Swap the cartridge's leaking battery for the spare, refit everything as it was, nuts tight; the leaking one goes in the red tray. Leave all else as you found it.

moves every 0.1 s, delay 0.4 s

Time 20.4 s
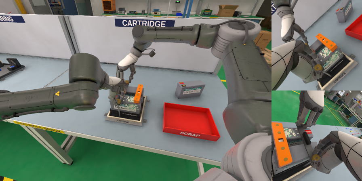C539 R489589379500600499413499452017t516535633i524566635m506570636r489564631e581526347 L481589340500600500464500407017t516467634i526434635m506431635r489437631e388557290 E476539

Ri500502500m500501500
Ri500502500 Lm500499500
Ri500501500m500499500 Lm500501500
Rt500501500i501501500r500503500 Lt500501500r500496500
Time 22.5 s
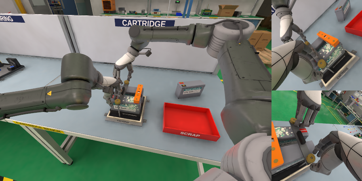C539 R485589381500600499410500456027t515527635i525571635m507570635r489572632e578527348 L476589340500600500459500409027t515470634i526424636m507427635r489429631e384557286 E476539

R497500480500502500500 L493499485500502500500t500498499
R479500500 L474500504500502500500
R472500522499502499500r500497499 L462500516500502500500
R478500535500502499500i500502500r500499500 L463500518r500507499
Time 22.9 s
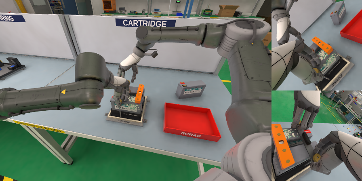C539 R492589376500600500409500460027t515531634i525572636m507575636r489572631e588525344 L487589338500600500456500410026t515472635i525430635m507430635r489429631e392557292 E476539

R496498531501502500500t500501500i500501500e483507508 L482500518500501500500m499507498r500502500
R510498517501502501500t501506499e500503501 L504500516500501500500i499506499
R519498494501502501500t500502500e517497493 L525498502500502500500i499504499r500499500
R519498475501502501500e524494489 L536498484501502500500
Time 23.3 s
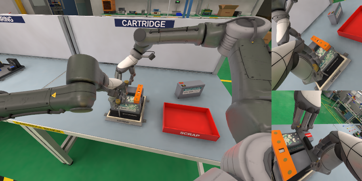C539 R487589375500600499408500462026t515529634i525570635m507571635r489572631e583524346 L481589338499600500453500412028t515470634i525429635m507423637r489427631e385557288 E476539

R516499462500502500500e525492487 L530498470501502500500t500498500i500500501m501497501
R512499462500502499500i500494499 L516499469500502500500t501493500i500499501
R496499480500502499500i500498500 L492499486500502500500i500499500m500499501
R480499502 L473500506500502500500t500499500
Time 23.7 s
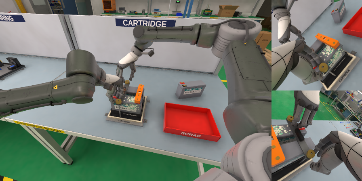C539 R489589383500600499407500464025t515530634i525572635m507571635r489571631e584525346 L479589344500600500451499413024t515470634i525429635m506430635r489429631e388557289 E476539

R473500524499502500500i500503501r500496499 L463500519500502500500r499504499
R480500536500502500500r500499500e470509515 L465500521r499507499
R498499531501502500500t500501500i500501500e486506507 L484499520500501500500m499507498r500502500
R512498515501502500500t501506499r500501500e502503500 L505499515500502500500i499506499
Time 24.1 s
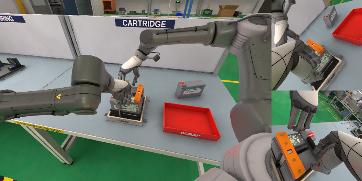C539 R492589371500600500405500468023t515531634i524569635m507571635r489574632e590522342 L487589334499600500448500414024t515470635i525429636m507429635r489425632e389557291 E476539

R519498492500502500500t500502500e517499493 L526498499500502500500r500499500
R517498473500502500500e522494489 L535498482500502500500
R513499461500502500500e524492487 L528499469500502500500m501498500
R509499462500502500500t500499500i500494499m500499500e519493489 L513499468501502500500t501493499
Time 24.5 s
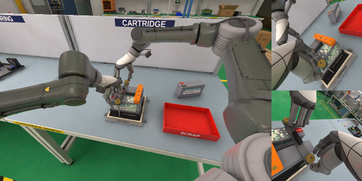C539 R486589382500600499405500470026t515529635i525571636m507571635r489571631e582525347 L477589342500600500446500416025t515469634i525427636m506428636r488429631e383557285 E476539

R495499480500502500500i500498500m500494499e500496499 L491499486m500499500
R480500503m500498500r500494499 L474499508500502500500
R475500526500502500500i501502501m499500500r500496499 L465500521499502500500t500501500r500504499
R483500537500502500500i500501500m500501500r500499500 L467500523499502499500m500501500r500507499
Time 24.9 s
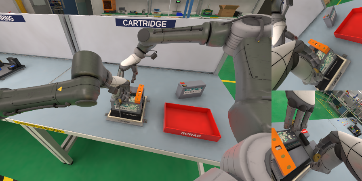C539 R492589375500600500404500473027t515531635i525572636m507576636r489572631e590522342 L487589338499600500443499418026t515471635i525429635m506429635r488428631e390557290 E476539

R501498531500502500500 L486500521m499507499r500502500
R514498515500502500500t501506499e502502500 L506499516500501500500
R518498491501502500500 L526498497501502501500m500501500r500499500
R514498472501502500500t500501500 L533498479501502501500m500498500
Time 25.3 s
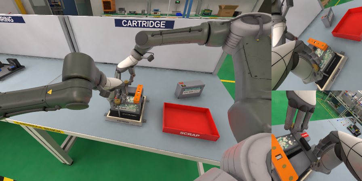C539 R486589375500600499403500476026t515529635i525570636m507571635r489571631e586522344 L480589338499600500441500420027t515470634i525429635m507423637r489427631e383557287 E476539

R510499460500502500500 L525499467500502500500t501497499
R506498462500502500500i500494499 L510499468500502500500t501492499m500499500e497501498
R493499481500502500500i500499500m500494498 L490499487500502500500t500497500e486500490
R480500504500502499500 L475499509500502500500e481499486
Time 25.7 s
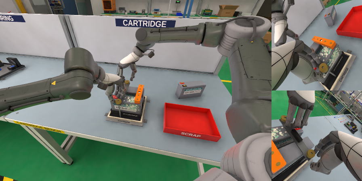C539 R490589382500600499402499479027t515530634i524574636m507571635r489571631e587523344 L481589343499600500439500421026t515473635i525429635m506431635r489429631e387557288 E476539

R478500527500502499500r500496499e471505515 L467500523500502499500t500501500r500504499e482499486
R486500538500502500500r500499500e474507513 L469500526r499507498
R503498531 L487500522500501500500m500507498r500502500
R515499514500502500500t501506499r500501500 L507499515500502500500
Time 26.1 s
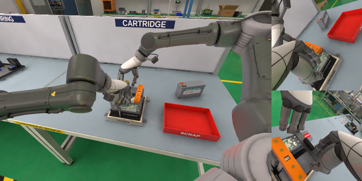C539 R491589371499600500402499482024t515530635i525570635m507572635r489574632e592521341 L486589334499600500436500423024t515469634i525429635m506429635r489424632e386557289 E476539

R518498490 L525498496m500501500
R513498471501502500500t500500499 L531498477500502501500m500498501
R507499459501502500500 L523499465500502500500
R503499460500502500500t500499500i500494498 L508499467501502500500t501492499m500499500
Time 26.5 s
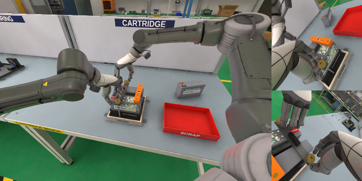C539 R486589383500600499401500484026t515529635i525571636m507571635r489571632e584522345 L477589343500600500434500425026t515470634i525427636m506429635r488429631e382556285 E476539

R492499480500502500500i500498500e496494500 L489499487500502500500t500497500
R481500506m500498500r501494499e479498510 L476499511t500499500
R480500529500502500500i500501500 L469500526499502500500
R487500539 L470501527r499507498
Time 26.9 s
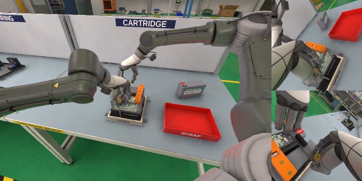C539 R491589375500600500401500488028t515530634i525572636m506577636r489572631e592520340 L487589337500600500432500427027t515472634i525429635m507429636r489429632e388556289 E476539

R495498528500501500500m500501500r500501500 L480500517m499507498r500502499
Rt501506499r500501500 L490499506
L497498499501500500500i499505499m500501500r500499500
Rt500501500 Lm500499500
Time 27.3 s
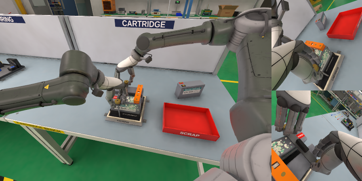C539 R486589376500600500401500490026t515529634i525571636m507571635r489571631e587520343 L480589338499600500430500429027t515469634i525429635m507423637r489427632e382556286 E476539

Li500503499
hold
R499500500 Li500503499
Li500503500
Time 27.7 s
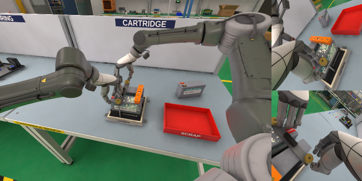C539 R485589383500600499400500491025t515530634i525571635m507572635r489572631e585522344 L476589342500600500429500429024t515469634i525428636m506430635r489429631e381556284 E476539

hold
hold
hold
R509499501 L508499503i501503499
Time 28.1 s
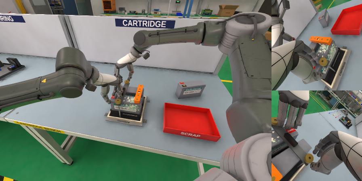C539 R485589383500600500400500491025t515530634i525571635m507572635r489572631e585522344 L476589342499600500429500429024t515469634i525429635m506429635r489428631e381556284 E476539

R517498500 L517499505
R517499488500501500500 L528499493
R510499471e515492490 L530499476500501500500i500498500
R504500459e514489489 L521499464m500500501
R501498461500501500500i500494499m500499500 L506498465t501492499
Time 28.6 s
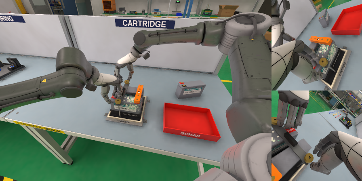C539 R486589383500600500400500491025t515530634i525571635m507572635r489572631e586522344 L477589343500600500429500429024t515469634i525430635m506429635r489428631e382556285 E476539

R491499482m500494499 L489499487500501500500
R481500507r500495499 L477500512t500499500r500501500
R481501530500501499500i500501501r500496499 L470500528500501500500t500501500
R490501540r500499500 L472501530r499508499
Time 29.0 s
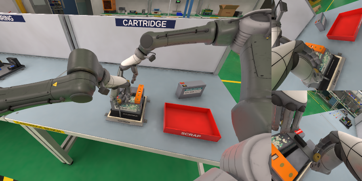C539 R491589375499600500400499492028t515530634i525572635m506577637r489572631e593519340 L487589336499600500429500430026t515472635i525430635m506429635r489428631e387556288 E476539

R506498531501501500500e493506505 L489500523500500500500m499507498r500503500
R516498513t501506499m500501500r500501500 L508499514500500500500r500501500
R517497488501501501500 L525498493500501500500i499503500m500500499r500499500
R510498469500501500500 L529498474i499500500m500499500
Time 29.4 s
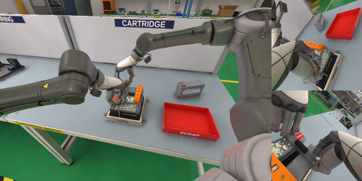C539 R486589376500600499400500493026t515529634i525571635m506571635r489571631e587520343 L480588338499600500427500431027t515469634i525430635m507423637r489426632e382556286 E476539

R503499459500501500500i501497499 L520499463
R499499461i500493498 L505499466501501500500t501492499
R490499482500501500500i500498499m500494498e494494501 L488499488t500498499
R481499507r501495499 L477499513t500499500
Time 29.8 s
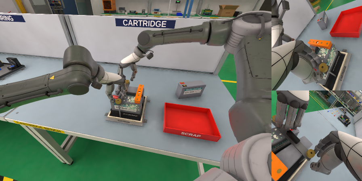C539 R490589382499600500400499495026t515530634i524574636m506571635r489572631e590521342 L482589343499600500427499432027t515473635i525429635m506430635r489429631e386556287 E476539

R483500531499501499500m500499500r500497499 L471500528499501499500
R492501540t500499500r500499500 L473500530r500508498
R507499531501501500500t500501500i500501500 L490500524500500500500r500503499
R516499512t501505499 L508499514500500501500i499506499m500503499r501500500
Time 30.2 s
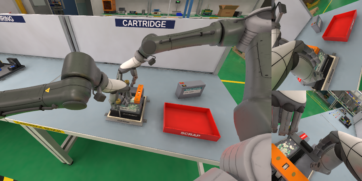C539 R489588370499600500400499496024t515531634i525570635m506572635r489574632e593518340 L485588332499600501426500433024t515469634i524429635m506429635r489424632e384557287 E476539

R516497487501501501500t500502500e515496492 L525499492i500503500m500501500r500499500
R509497469e514491490 L529498473501501500500i500501500m500499500
R502498459500501500500i500497500 L519499463e500501500
R498499462500501499500i500494499 L503499467501501500500t501494499
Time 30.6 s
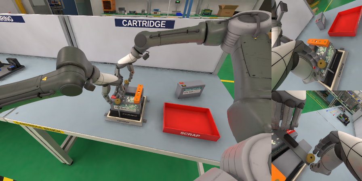C539 R486589382500600499400500497027t515527634i525570635m506571635r489571631e586521344 L477589342500600500425500434027t515470634i525424636m506428635r489429631e382556285 E476539

R490500483i500498500 L487499490500501500500i500499500
R482501509500501500500 L478500514t500500499
R484501532i500501501 L472500529499501500500t500501500
R493500540500501500500i500501500 L474500530t500501500r499507499
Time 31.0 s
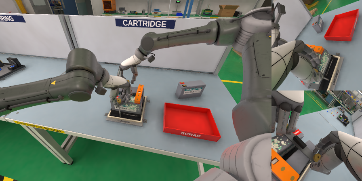C539 R491588375499600500400499499027t515530634i525572635m506576637r489572632e593518339 L486589336500600500424500435025t515471635i525430635m506429635r489429631e386556288 E476539

R508498529500501500500 L491499523m499507498r500502500
R517498510500501500500 L509499513500500500500i499507499
R516498487501501500500e514495491 L524498492m500501500r500499500
R508498470501501500500 L528498473501501500500i500501500
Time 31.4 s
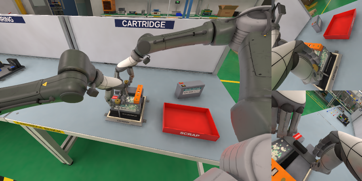C539 R486589376500600499400500500027t515528635i525571636m506571635r489572631e588519342 L480589338499600500423500437028t515470634i525428635m507423637r489427631e381555285 E476539

R500498460 L517499462m500499501
R497499461500501500500i500494499 L503499466500501500500t501493499i500499500
R489500483i500498500 L487499490500501500500t500498500
R482500509500502499500 L478499515
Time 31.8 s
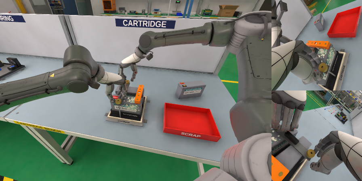C539 R491589382499600499400499501026t515530634i525574636m506571635r489571631e591520341 L482589343499600500422499437027t515473634i525429635m506430635r489430631e385555287 E476539

R485500532i500501500e476505514 L473500529r500504499
R493500539500501500500e481508512 L474501529499500500500r500507499
R499498528 L483500519m500507498r500502500
R499499511t501506499 L491499508500500500500i499507499
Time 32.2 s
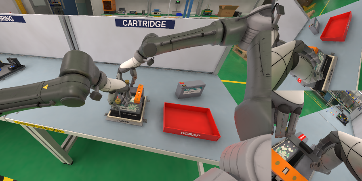C539 R489588370499600500400499503024t515530634i525570635m506571636r489573632e593517339 L485588332500600501421500438024t515470634i525429635m506429636r489425632e383555287 E476539

Li499507499r500499500
Lm500499500
Li500506499m500499500
Rt500499500 Li500506499
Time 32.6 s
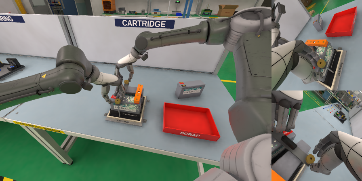C539 R485589382500600500400500504028t515527635i525571635m506571635r489571631e586519343 L477588342500600500421500439028t515470634i526423636m506428636r489429631e381555284 E476539

R501499499 L501499499i500506499
R510498499 L508499502i500506499
R518498498 L517499505
R515498490 L520499498
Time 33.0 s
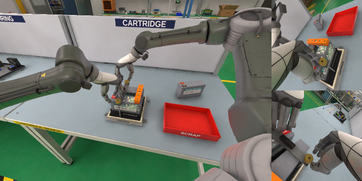C539 R486589383500600500400500504024t515531634i525571635m506571635r489571631e586519343 L476588343500600500421500439026t515470634i524427636m507429635r489428631e381555284 E476539

R505499481 L515499489i500499500
R494499484 L503499484500501500500i500497500
R491499493500501499500t500501500i500497499m500498500r500498500 L495499487500502500500i500501500m500502500r500500501
R493499499t501505500m500499500r500495500 L494499493i500503500m500505500r500504500
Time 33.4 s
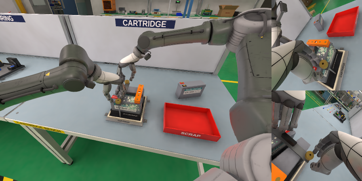C539 R490588384500600500400500504025t515530634i525571635m506571635r489571631e590519342 L479588344500600500421500439023t515470634i525432635m507429635r489428631e384555286 E476539

Rr500495500 L496500497500500499500t500499500m500505500r500505500
R499500499t501504500r500496500 L498500499500499500500t500499500i500501500m500501500r500505500
R499499498500499500500t500504499i499497500m500498500r500499500 L498500498500499500500t501492498i499503499m500501499r500504500
Rt501513496i499493498m500495498 Lt501484496i499508498m500504498
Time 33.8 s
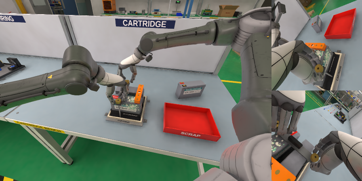C539 R489588379500600500400500505026t515530634i525573635m506570635r489571631e591518341 L482588340499600500420500440025t515471634i525431635m507429635r489429631e384555287 E476539

R499499498500499500500t502521492i499488497m500493497 L498499499500499500500t502477492i498513495m500507497
R498499499500493500500t502523491i499489496 L499499499500492500500t502478493i498514495m499508497
R498498499500485500500t502523492i499488497m500495499r500499500e491508507 L499498499500485500500t502478493i498516495m499510497r500502500
R498497498500481500500t502522492 L499498499500481500500t502479492i498515495
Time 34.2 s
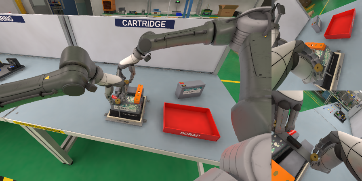C539 R488588379500600500400500505022t516533634i525573635m506569635r489566631e590519341 L481588340500600500420500440021t515468634i525432635m507431636r489435631e383555286 E476539

R498497498500480500500t502522492 L498497500501480500500t501479492m500510496r500501500
R497496498500480501500t502522492i498487496m500495498 L498497499501480500500t501479492
R498496497499480500500t502522492 L498496500500480500500t501479492
R498496497499480500500t502522492 L498495500500480501500t501480492
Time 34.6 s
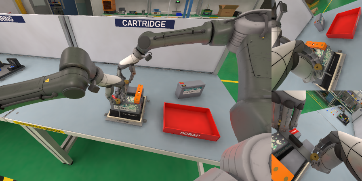C539 R488588379500600500400500495016t516536633i525570634m506566634r489566631e588520342 L481588340500600500427500432016t516464633i525433635m506431636r489436631e383555286 E476539

R498496498500481500500t502522492e482507509 L498495500501481501500t501479492
R498496498500487500500t502522492 L498496499501487500500t501480493
Rt502522492 Lt501479493
Rt501518494i498489497m500496499 Lt501480493
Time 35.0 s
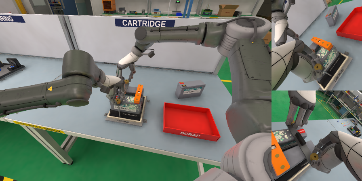C539 R488588379500600500405500468016t516536633i525570635m506565635r489565631e585525345 L481588339500600500448500415016t516464633i526433635m506431636r489438631e385556287 E476539

Rt501520492i498488496m500496498 L498498499500500501500t501480493
Rt502521492i498487496m500495498 Lt501479492
Rt502521492 Lt501479493
R499498498t501521492 L498498499t501479493
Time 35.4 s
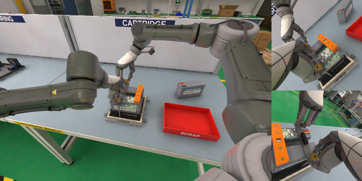C539 R488587379500600499413499451015t516536633i525570635m506565634r489565631e580526347 L481587339501600500464500407016t516464633i525433635m506431636r489438631e387555289 E476539

R499494498t501521492 L498494499t500480493
R499488498t501521492 L498488499t500480492
R501483500t501521492 L495483501500502500500t500479492
R505482505t501517494i499488496m500496498 L491482504500504500500t500479492
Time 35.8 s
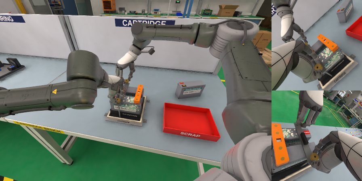C539 R488587379500600499413500451015t516536633i525571635m506565634r489565631e580526347 L481587339500600500464500407016t516464633i525433635m506431636r489438631e387554289 E476539

R515488517t500513496i499490497m500497499 L481488511500508500500t499487496i498510497m500507498
R524496528t500513496 L471495517500513500500t499487496m500507497
R528508534t500513496e496510504 L463501522500517500500t499486495i498511496
R529518535t501516495i498489497m500496498e494513505 L459504524500519500500t499482494i498512496m501508497
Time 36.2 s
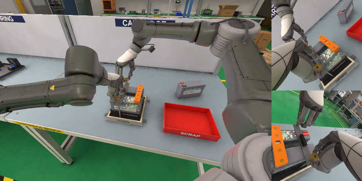C539 R488585379500600499413500451015t516537633i525571635m506565635r489565631e581525347 L480584340500600500464500407016t516464633i525433635m506431635r489438631e387552289 E476539

R528527533t501519493i498488496m500495498e492518507 L458510524501519500500t500480493i498513495m501508497
R527532531t501516494i499489496m500496498e490521508 L458517524501519500500t500478492i498513495
R525536529t500514495i499490497 L460526523501518500500t500478492
R523537527t501517494i499488496 L462532522500517500500t500478492
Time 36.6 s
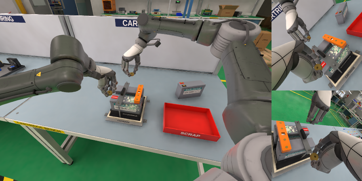C539 R497582390499600499413499451016t516536633i525571635m506566635r489565631e581527347 L470581347499600500448499414016t516465634i525434635m506432635r489438631e380551284 E476539

R523537527t501519493i498487496m500495498 L463536521500516500500t500479492
R521536525t501520493i498486496 L465536521501516500500t500479492
R516533517t501521493m500494498r500499500 L466536519501516500500t499479492m500509496
R509528509t501521493 L469535517501514500500t499479492i498514495
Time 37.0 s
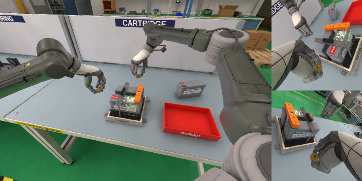C539 R508595403499600499413499451016t516536633i525571635m507566634r489565631e579534350 L453588357500600500428500431016t516465633i525434635m506432635r489438631e375555278 E476539

R504520503t501521493i498485496 L477532512501510501500t499479492
R500513500t500513496i499490497m500496498e488508503 L486528507500507501500t499479492
Rt500504498i499497499m500498499 L494520502t499479492
Rt500500499i500501500m500501500r500501500 L498512500t499484495i498510497m500507498
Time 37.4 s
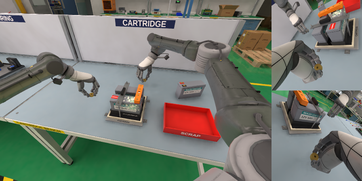C539 R516609413499600499413499451015t516537633i525571635m507566634r489565631e573545352 L440601365500600500415500447016t516465633i525434635m506431635r489438631e376563278 E476539

R500499498t500500499 L499505499t500495499i499503499m500502499
Ri500501500m500501500r500502500 L500501499t500501500i500499500m500499500
Rt500499500i500501500m500501500r500502500 Lr500499500
Rt500498501i500503500m500503500r500504500 Li500499500m500499500r500498500
